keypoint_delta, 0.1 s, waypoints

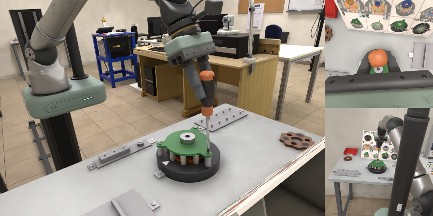R 85 162 451, 30 91 -29, -70 0 -71, 33. Base. Camera 389, -2 40 92, 100 6 0

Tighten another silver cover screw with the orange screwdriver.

R502503501474500474516500521 B500500500
